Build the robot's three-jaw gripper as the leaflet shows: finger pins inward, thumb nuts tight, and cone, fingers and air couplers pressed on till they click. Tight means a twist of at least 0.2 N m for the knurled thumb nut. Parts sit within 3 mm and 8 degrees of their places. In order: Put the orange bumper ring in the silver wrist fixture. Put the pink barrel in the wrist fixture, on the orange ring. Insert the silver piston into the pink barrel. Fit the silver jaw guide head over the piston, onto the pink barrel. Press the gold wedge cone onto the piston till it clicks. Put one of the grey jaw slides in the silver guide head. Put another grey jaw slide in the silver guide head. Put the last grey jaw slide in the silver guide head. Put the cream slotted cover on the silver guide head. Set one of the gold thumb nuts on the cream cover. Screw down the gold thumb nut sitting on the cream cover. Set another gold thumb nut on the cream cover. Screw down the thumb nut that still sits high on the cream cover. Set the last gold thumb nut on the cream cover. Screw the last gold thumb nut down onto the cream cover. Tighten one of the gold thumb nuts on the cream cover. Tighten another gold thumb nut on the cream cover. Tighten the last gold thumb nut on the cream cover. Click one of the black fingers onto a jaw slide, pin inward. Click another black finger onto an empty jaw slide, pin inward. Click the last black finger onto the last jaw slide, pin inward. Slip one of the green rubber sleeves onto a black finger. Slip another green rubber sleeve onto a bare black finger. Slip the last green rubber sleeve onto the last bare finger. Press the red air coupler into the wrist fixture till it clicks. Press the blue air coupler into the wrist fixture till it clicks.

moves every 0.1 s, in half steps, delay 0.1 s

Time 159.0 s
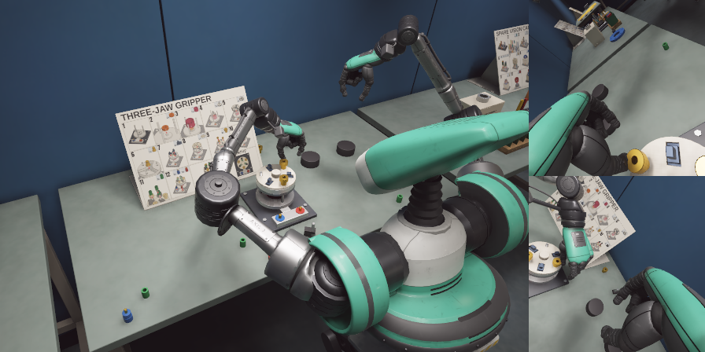C538 R563630501501600500413500549021t516522625i515571626m506544574r490540566l478539560e642643481 L521678494509599505412510454023t510481624i515428625m506457574r490460566l479461559e474643402

L502500466t512500501e484494475
L485498469t510504501
L473502480t506507501
L470502493t502507501
L470502510t499506501
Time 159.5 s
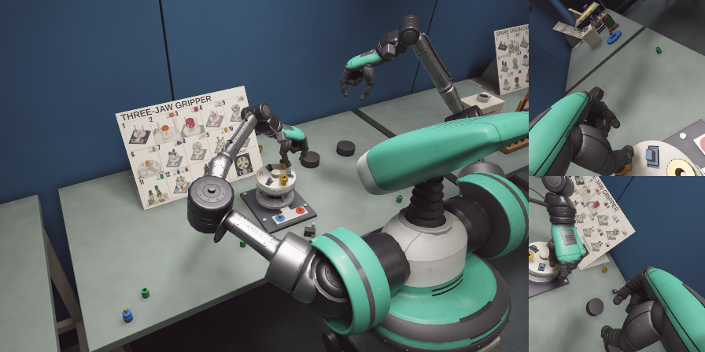C538 R564630501501600501413500549021t516522625i515571626m506544574r490540566l478539560e642643481 L523678487508599506412510454017t520474624i515428625m506457574r490460566l479461559e471643397

L476500522t497504500
L482500531t494502500
L487500528t493499500
L494500516t493496500
hold
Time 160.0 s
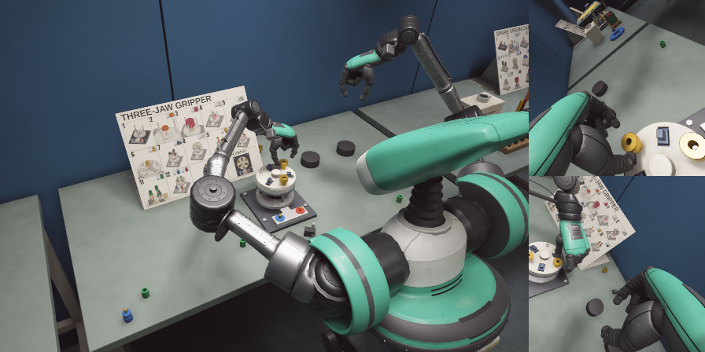C538 R564630501501600501413500549021t516522625i515571626m506544574r490540566l478539560e642643481 L516678491509599505412510453025t518483625i515428625m506457574r490460566l479461559e472644400

Lt499497499
hold
Lt501499500
hold
L500494500
L500482500
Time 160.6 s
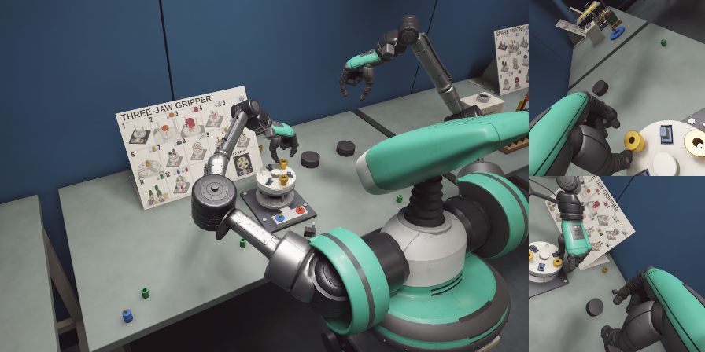C538 R564630501501600501413500549021t516522625i515571626m506544574r490540566l478539560e642643481 L515678492509599505412510454021t515479624i515428625m506457574r490460566l479461559e473644401

L502466499e507480503
L502452499e509472503
L502450499
L500462500
L500476500
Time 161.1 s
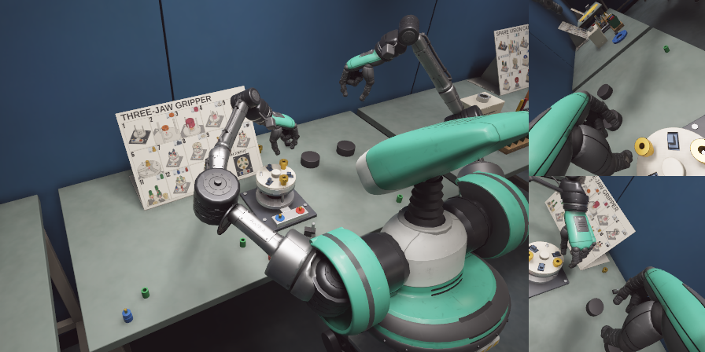C538 R564630501501600501413500549021t516522625i515571626m506544574r490540566l478539560e642643481 L516670492509599505412510453021t515479625i515428625m506457574r490460566l479461559e474640401

L500488500
hold
hold
hold
B501499503
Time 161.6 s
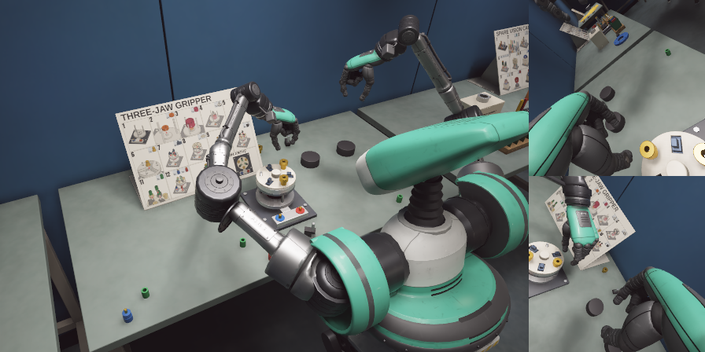C538 R564630501501600501413500549021t516522625i515571626m506544574r490540566l478539560e642643481 L516666492509599505412510454021t515479625i515428625m506457574r490460566l479461559e475639401

B503495515
B507489532
B511483548
B514479560
B516477567
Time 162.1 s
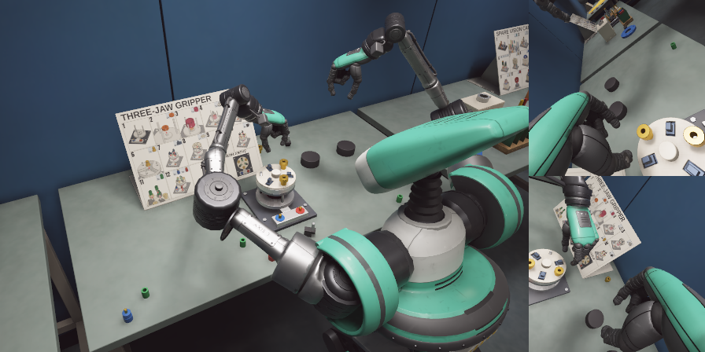C538 R553630503501600501408500540021t516522625i515571626m506544574r490540566l478539560e634643489 L506666489508599506417510445021t515479625i515428625m506457574r490460566l479461559e475639396

B517477570
B516478568
B514480561
B511483548
B507488533
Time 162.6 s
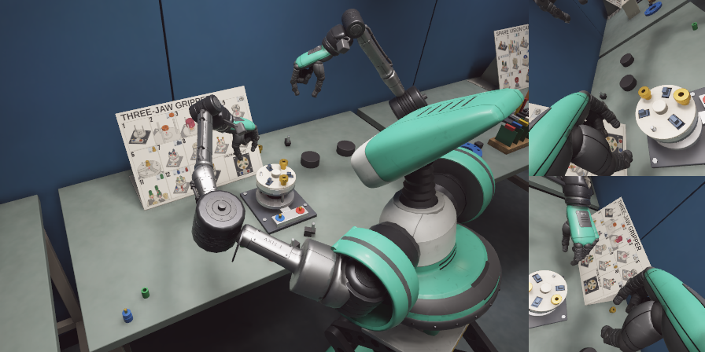C538 R528630503501600501401501517021t516522625i515571626m506544574r490540566l478539560e610643510 L485666479507599508433510427021t515479625i515428625m506457574r490460566l479461559e477639381

B503494516
hold
hold
hold
hold
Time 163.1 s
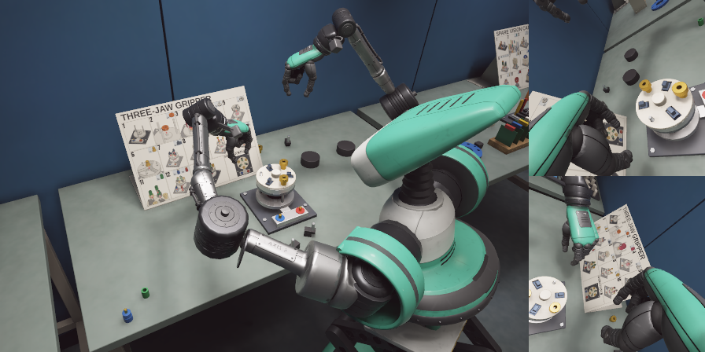C538 R524630503500600501401500513021t516522625i515571626m506544574r490540566l478539560e603643514 L482666476506599508436510424021t515479625i515428625m506457574r490460566l479461559e479639377

R492504517500506500500t500499500i500502500 L496508486498500501500
R480508532500514500500 L490516466
R466514550500524500500 L482530443497500502500
R455520567500532500500 L476540425495500503500
R452526576501536502500 L474546415494500506500e490512421
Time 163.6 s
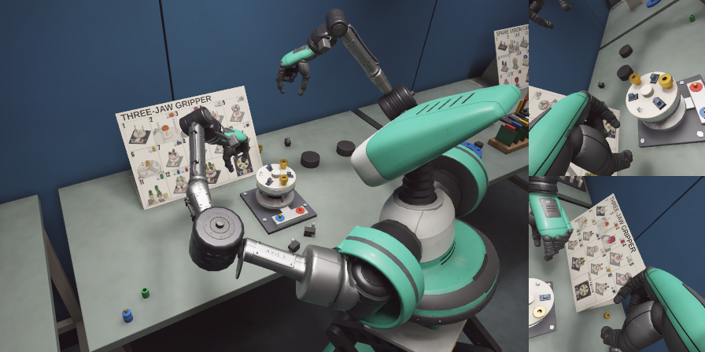C538 R519632511501600500403500525023t515521625i515573626m506544574r490540566l478539560e602643513 L480671468505600507436508424021t515479625i515428625m506457574r490460566l479461559e477641371

R449530580503538501500 L474548412494500506500
R450530582503538501500 L475546414493500504500
R450532582501538502500 L476544418492500503500
R450538582501538502500 L480532436495500503500
R451546579503538501500 L486522457495500503500
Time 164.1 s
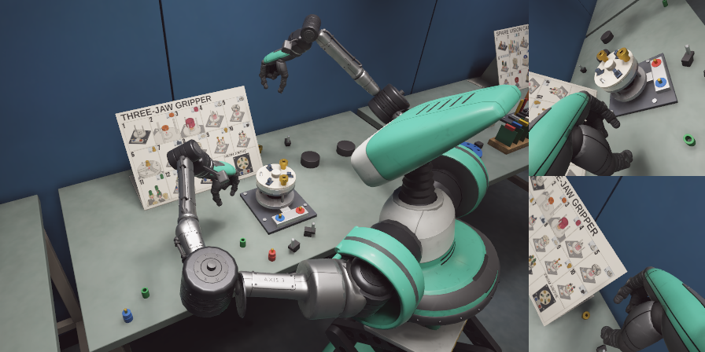C538 R506640532500600500417500556023t515521625i515573626m506544574r490540566l478539560e594642511 L473683446500600502436501423021t515479625i515428625m506457574r490460566l479461559e475646351

R456554571503534501500 L493512478
R464564559503528501500e475512490
R479580535501516502500e497530507
R493592514e522548519
R499602503501502502500e531558523 Le504492502
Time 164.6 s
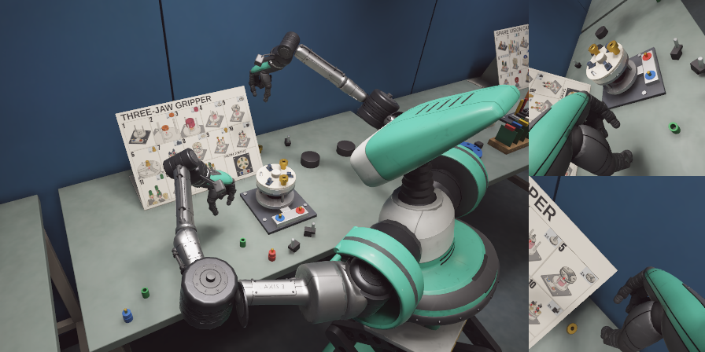C538 R497657546500600500432500573023t515521625i515573626m506544574r490540566l478539560e586645508 L471685442499600500436499423021t515479625i515428625m506457574r490460566l479461559e475647347

R502608499e531558518
R502608499e529554515
R502608499
R500606500
R500596500
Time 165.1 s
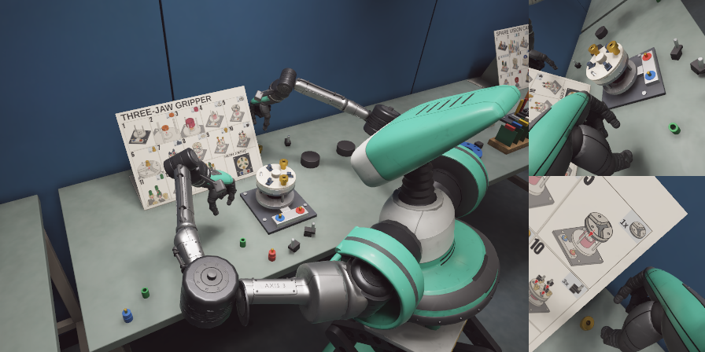C538 R497685546500600501432500573023t515521625i515573626m506544574r490540566l478539560e594660513 L471685442499600500436499423021t515479625i515428625m506457574r490460566l479461559e476647347

R501574497
R502550499
R500526500
hold
hold
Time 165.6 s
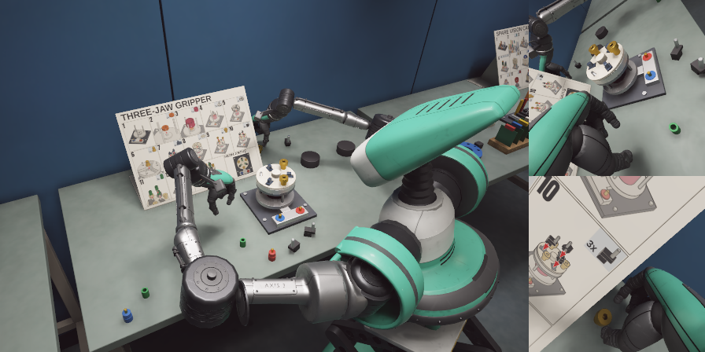C538 R497700546500600500432500573023t515521625i515573626m506544574r490540566l478539560e596668513 L471685442499600500436499423021t515479625i515428625m506457574r490460566l479461559e476647347

hold
hold
hold
R499498498 L499500498
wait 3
R500512500
R500526500
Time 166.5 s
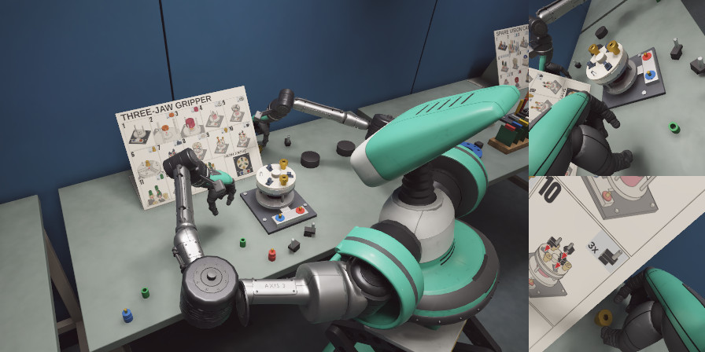C538 R496700546500600500432500573023t515521625i515573626m506544574r490540566l478539560e596668513 L471685442499600500436499423021t515479625i515428625m506457574r490460566l479461559e476647346

R500532500
R502528499
R502516499
hold
R500498500
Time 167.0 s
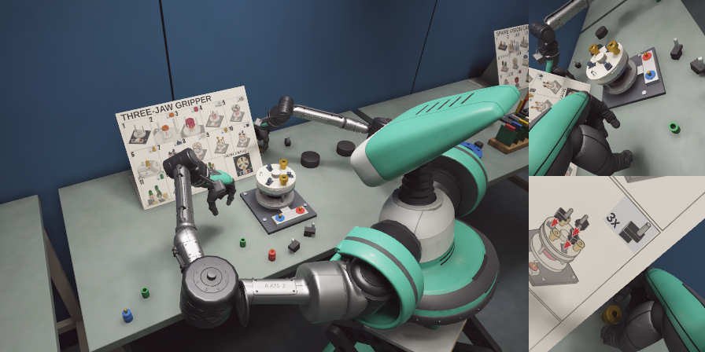C538 R496706546500600500432500573023t515521625i515573626m506544574r490540566l478539560e597670513 L471685442499600500436499423021t515479625i515428625m506457574r490460566l479461559e476647346

Rt500504500i500496500
Rt500506500i500494500
Ri500494500
Rt500505500i500493500
Rt499505500i500494500
Rt499505500i500493500
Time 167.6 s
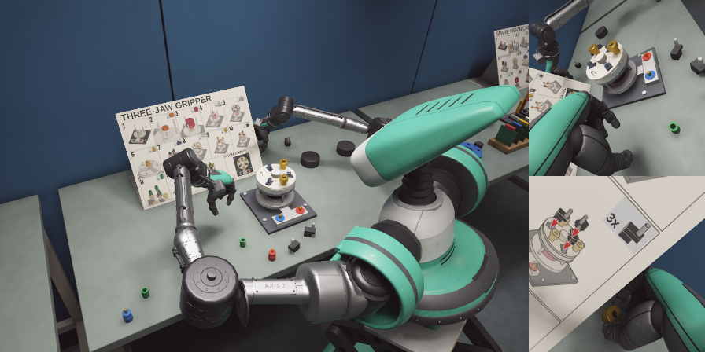C538 R496706546500600500432500573013t516527625i515566626m506544574r490540566l478539560e597670513 L471685442499600500436499423021t515479625i515428625m506457574r490460566l479461559e476647346

Rt500504499i500494498
Rt501509497i502489496m500500498r500500498l501501498
Rt502516495i503484494m500500497r500500497
Rt502517495m500500497r500500497l501500497
Ri502485495m500500497r500500497l500500498
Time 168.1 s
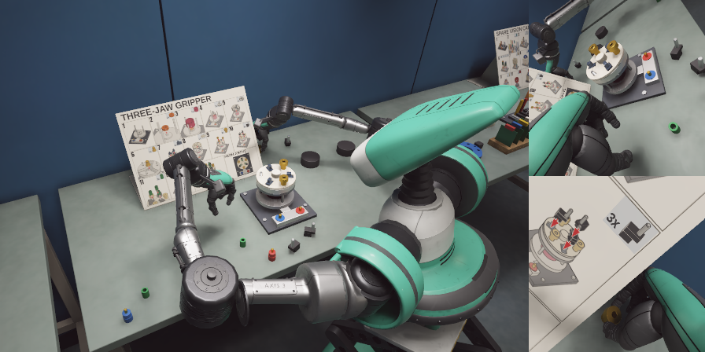C538 R496706546500600500432500573011t515528624i516563625m507544572r490540564l479540558e597670513 L471685442499600500436499423021t515479625i515428625m506457574r490460566l479461559e476647346

Rm500500497r500500497l500500498
Rm500500497r500500497l500500498
Rt501517495m500500497r500500497l501501498
hold
R500496500m500500497r500501497l500501498
R500480500e501486502
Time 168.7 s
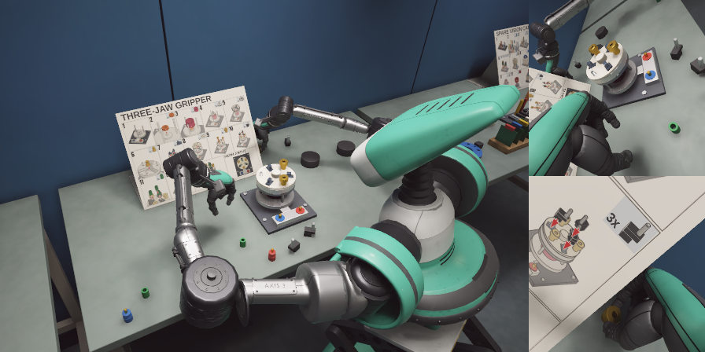C538 R496706546500600500432500573011t515528624i515563625m507544567r490540559l479540554e597670513 L471685442499600500436499423021t515479625i515428625m506457574r490460566l479461559e476647346

R500458500t501516495m500500497l500500498
R502428499
R501406497m500501498r500501499l500501499
R499392498
R500390500
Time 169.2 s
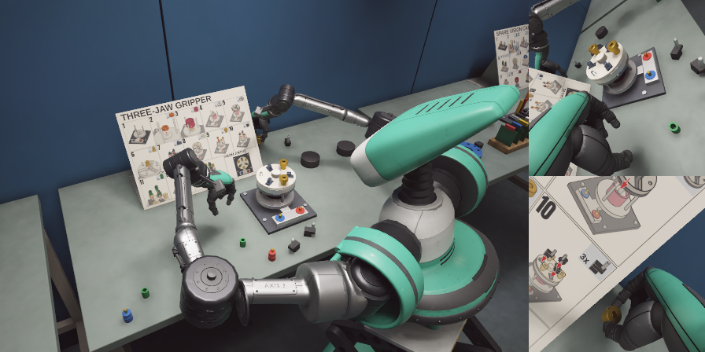C538 R496693546500600501432499573011t516528624i515563625m507545563r490541557l478541551e595665513 L471685442499600500436499423021t515479625i515428625m506457574r490460566l479461559e476647346

R500386500r499502499e480442491
R502386499
R501384497
R503390493502496499500
R515404476502480499500
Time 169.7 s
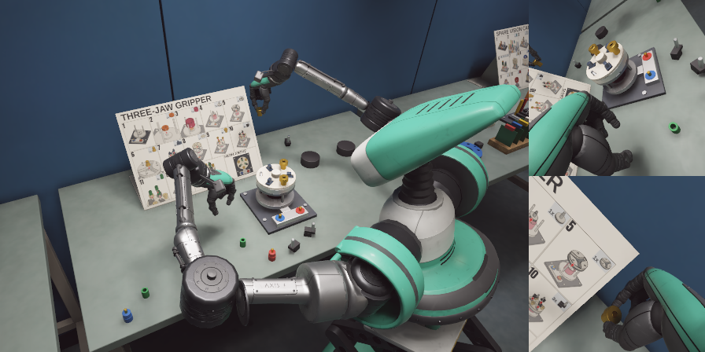C538 R496664546500600500432500573011t516528624i515563625m507545563r490543556l478542551e589650510 L471685442499600500436499423021t515479625i515428625m506457574r490460566l479461559e476646346

R529426453502464499500
R540452434500448500500
R542476421500438500500e552514521
R536498415500434500500
R529508412499434498500
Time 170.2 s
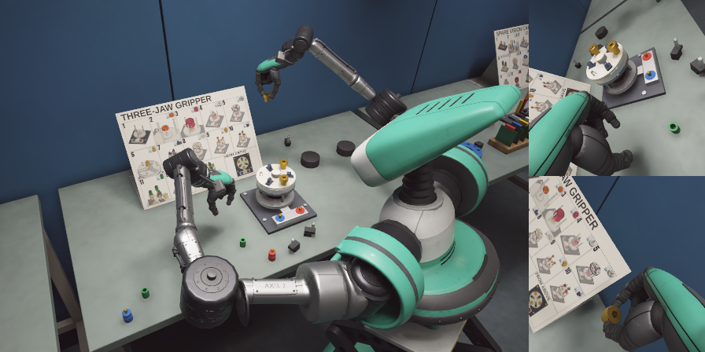C538 R504647533500600502411499546011t516528624i515563625m507545563r490543556l478542551e595646512 L471685442499600500436499423021t515479625i515428625m506457574r490460566l479461559e476647346

R522516412497434499500
R515520412497432499500
R506526413497432499500
R499530413499434498500
R490536411499434498500
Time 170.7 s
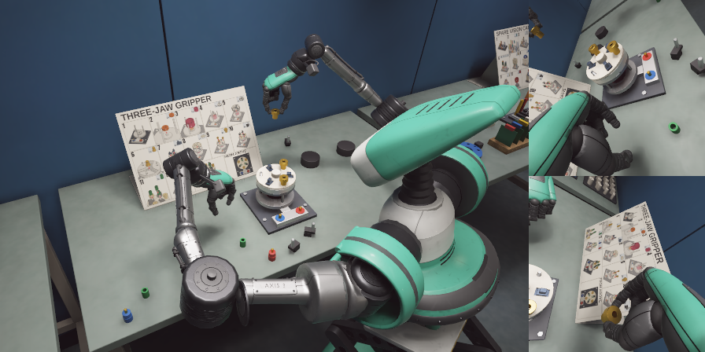C538 R509651511500600502401500488011t516528624i515563625m507545563r490543556l478542551e599654514 L471685442499600500436499423021t515479625i515428625m506457574r490460566l479461559e476647346

R485540410497432499500e467522490
R478544410497434499500
R470550412500436500500
R466558417500440500500
R466560429499446498500
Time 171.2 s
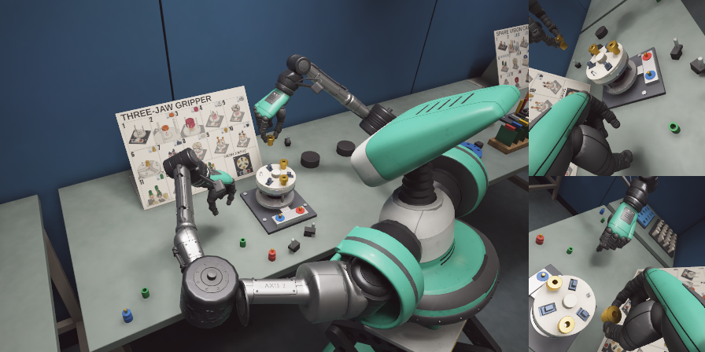C538 R505660490499600502421501439011t516528624i515563625m507545563r490543556l478542551e589660511 L471685442499600500436499423021t515479625i515428625m506457574r490460566l479461559e476647346

R476554451497462499500
R485542474498480501500
R496524491
hold
hold
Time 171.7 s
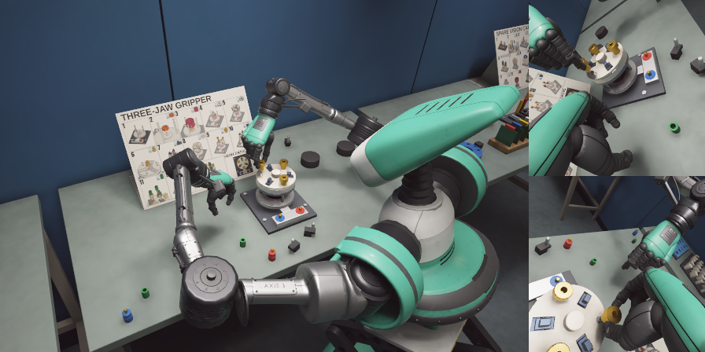C538 R498674477499600501447501415011t516528624i515563625m507545563r490543556l478542551e581666506 L471685442499600500436499423021t515479625i515428625m506457574r490460566l479461559e476647346

hold
R502504499
R502508499501500502500
R500508500
R500506500
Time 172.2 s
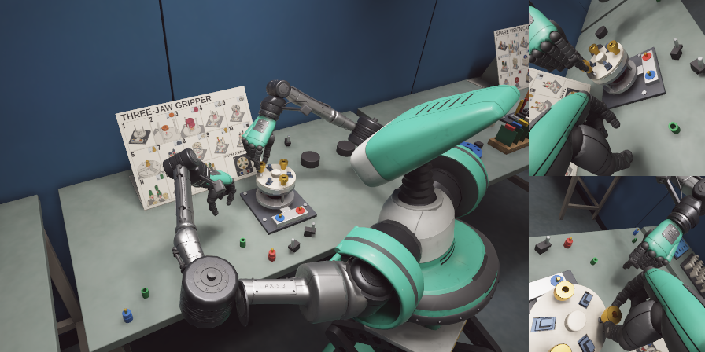C538 R499675476498600502447501415011t516528624i515563625m507545563r490543556l478542551e582666506 L471685442499600500436499423021t515479625i515428625m506457574r490460566l479461559e476647346

R500506500
R500504500
R500504500
R500506500
hold
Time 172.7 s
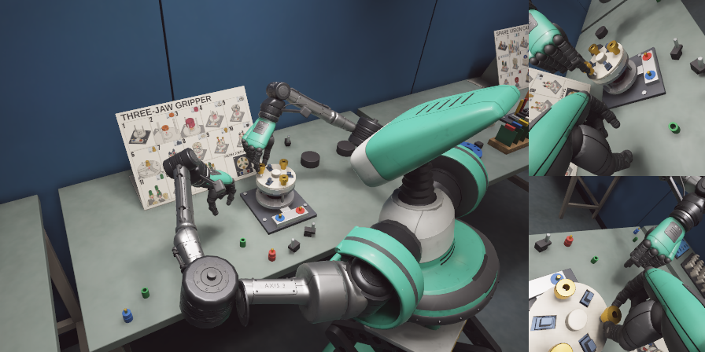C538 R498677477498600502447501415011t516528624i515563625m507545563r490543556l478542551e582667507 L471685442499600500436499423021t515479625i515428625m506457574r490460566l479461559e476647346

hold
hold
R502502499501500502500
R502504499503500505500
R502504499503506505500
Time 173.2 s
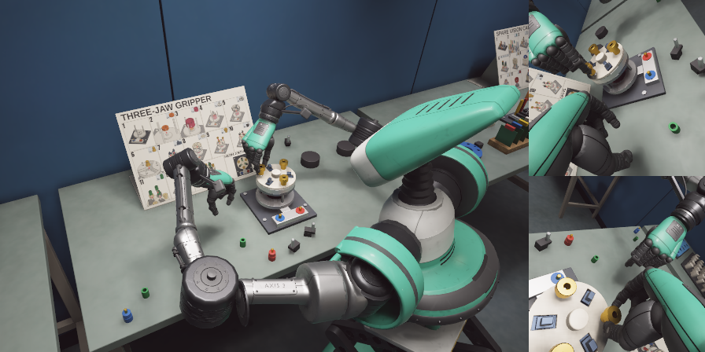C538 R498678477498600502447501415011t516528624i515563625m507545563r490543556l478542551e582668507 L471685442499600500436499423021t515479625i515428625m506457574r490460566l479461559e476647346

R500502500501516502500
R500500500500536500500e525498513
R500500500500554500500
R500500500500562500500
R500502500500564500500
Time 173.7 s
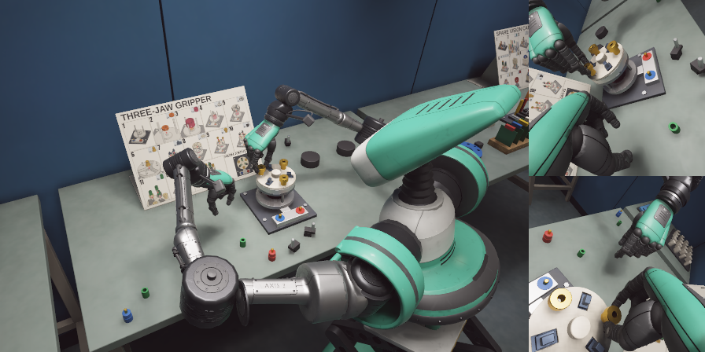C538 R499678476497600504425500434011t515528624i515563625m507545563r490543556l478542551e587668509 L471685442499600500436499423021t515479625i515428625m506457574r490460566l479461559e476646346

R500500500500566500500
R500500500500566500500
R500500500500566500500
R500500500500566500500
R500500500500566500500
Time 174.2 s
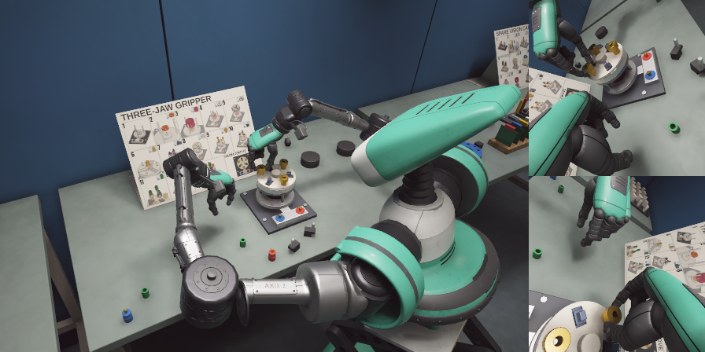C538 R499678476499600505402500482011t515528624i515563625m507545563r490543556l478542551e592666511 L471685442499600500436499423021t515479625i515428625m506457574r490460566l479461559e476646346

R500500500500566500500
R500500500500566500500e476480492
R500500500500562500500
R500500500500548500500
R500500500500532500500t502512497i502488497
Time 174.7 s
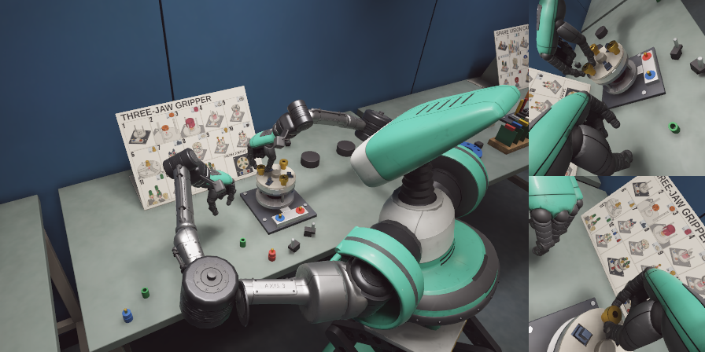C538 R498678477501600504408499539011t515529624i515563625m507545563r490543556l478542551e587662510 L471685442499600500436499423021t515479625i515428625m506457574r490460566l479461559e476647347

R500500500500516500500t501504499i501496499
R500500500502506499500t500499500i500501500
Rt500499500i500501500
Rt500499500i500502500
Rt500498500i500502500
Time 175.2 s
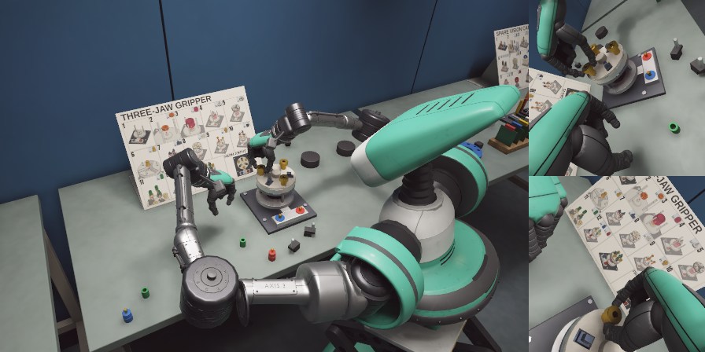C538 R498678477501600504415499553014t515527624i515565626m507545563r490543556l478542551e584661508 L471685442499600500436499423021t515479625i515428625m506457574r490460566l479461559e476647346

Rt500495500i499506500m500499502r500499501l500499501
Rt500494500m500499505r500499502l500500503
R502500499t500497500i500504500m500500506r500498506l501498505
Rm499500506r500499504l501499503
Ri500501500m499500505r501497504l501498504
Rm500499504r501498504
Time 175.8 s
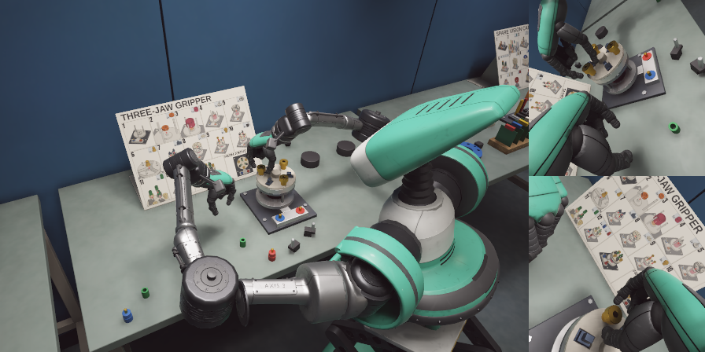C538 R498678477502600504415499553022t515521624i515572626m507545569r490541561l478540555e584661508 L471685442499600500436499423021t515479625i515428625m506457574r490460566l479461559e476647346

R500498500499500503500m500499503r500499503l501499503
R498494501501500513500m500500502l500500502
R499490503504500521500r500501501
R499492503504500517500r500501501
Rr500501501
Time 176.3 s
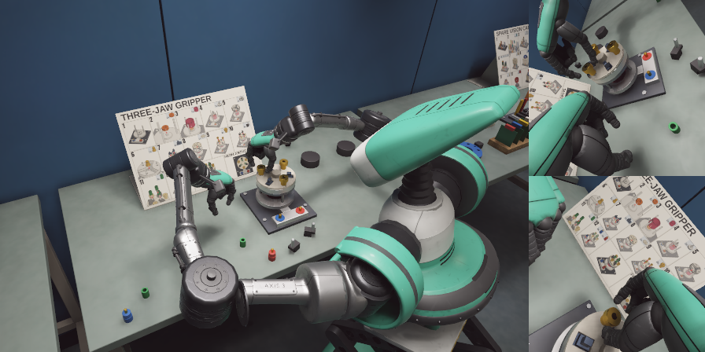C538 R498677477494600506415492553022t515521624i515572626m506544574r490540565l479539559e586662509 L471685442499600500436499423021t515479625i515428625m506457574r490460566l479461559e476647346

hold
Rr500500501
hold
hold
R485500495
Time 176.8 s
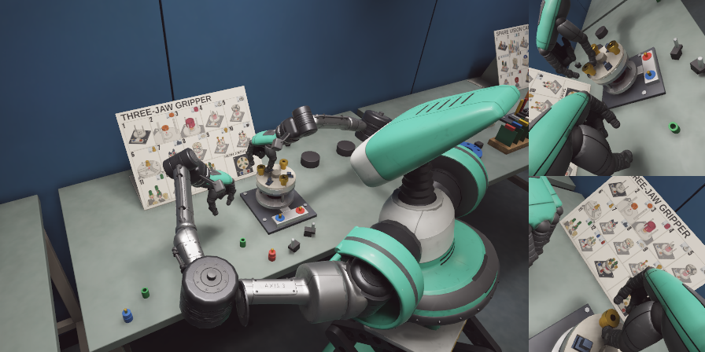C538 R498677477491599506416489552022t515521624i515572626m506544574r490540566l479539559e587663510 L471685442499600500436499423021t515479625i515428625m506457574r490460566l479461559e476647346

R469502492
R465500497t501501500
R469500511t501504500
R476500522t501506500 L500500500
R486500530t499508500
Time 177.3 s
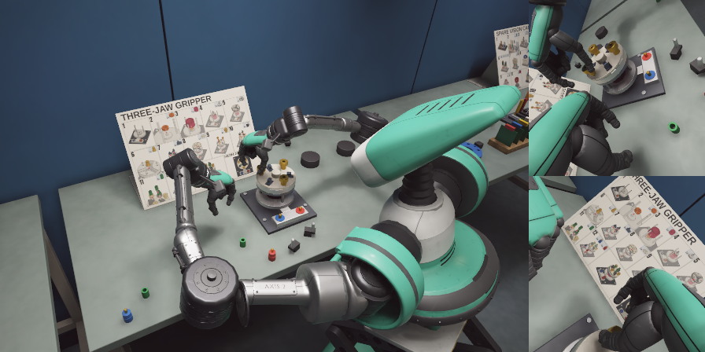C538 R492677476491599506415489552028t516516625i515572626m506544574r490540566l479539559e582662507 L471685442499600500436499423021t515479625i515428625m506457574r490460566l479461559e476647346

R500500533t496508499
R513500532t493506499e529498515
R525500524t490503499
R534502512500498500500t490498500
R533504496t493494501
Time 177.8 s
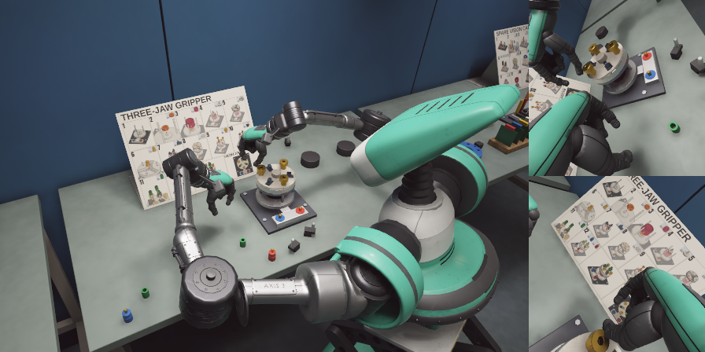C538 R491677483490599506416489553013t518530623i515572626m506544574r490540566l479539559e586662509 L471685442499600500436500423021t515479625i515428625m506457574r490460566l479461559e476646346

R526502481t496491501
R513500472t500491501
R501498468t502492501
R488500470t505494501
R478500476t508497501
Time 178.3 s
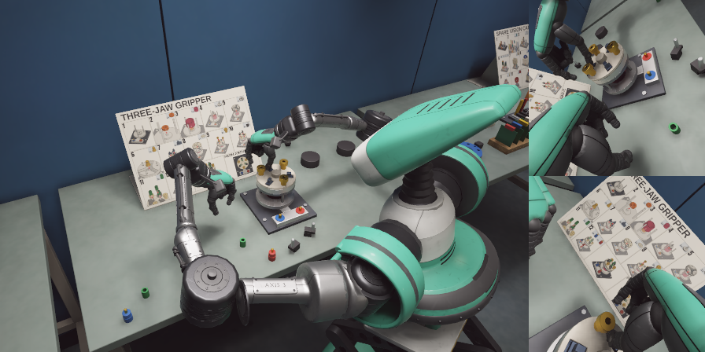C538 R496677479490599506415489552025t507519624i515572626m506544574r490540566l479539559e588663510 L471685442499600500436499424021t515479625i515428625m506457574r490460566l479461559e476646346

R471500492t509501501
R470498505t509505500
R474500519t506509500
R485500529t503511499
R499500532t499510499
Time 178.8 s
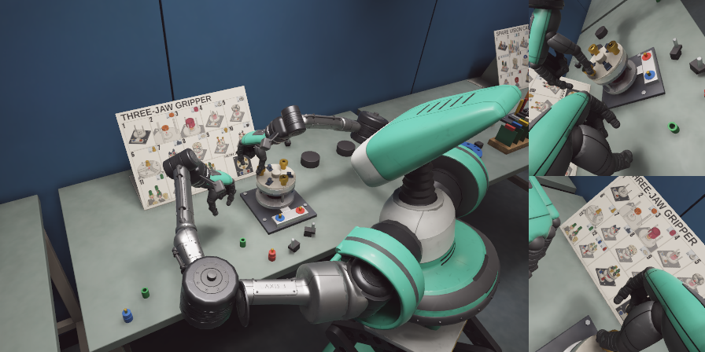C538 R490677478491599506415489552027t520516625i515572626m506544574r490540566l479539559e583662507 L471685442499600500436499423021t515479625i515428625m506457574r490460566l479461559e476646346

R513498532t495508499
R525500524t493504499
R532502513t491498500
R531502497t490493501
R527502483t491488502
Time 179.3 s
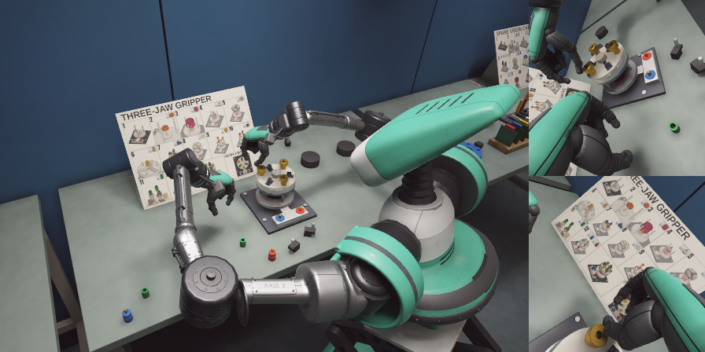C538 R494677483490599506416488552009t518534622i515572626m506544574r490540566l479539559e587663510 L471685442499600500436499423021t515479625i515428625m506457574r490460566l479461559e476646346

R515502471t495485503e501496502
R503502467t499483503
R489502469t504486502
R478500476t508492501
R471500492t507498501
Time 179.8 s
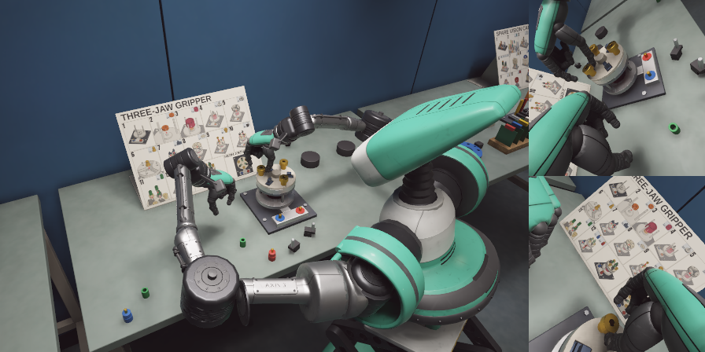C538 R495677477491599506415489552029t509514624i515572626m506544574r490540566l479539559e586663509 L471685442499600500436499423021t515479625i515428625m506457574r490460566l479461559e476647346

R471500507t506503501
R479500519t504506500
R487498528t502510500
R501500531t498511499
R513500532t494512499
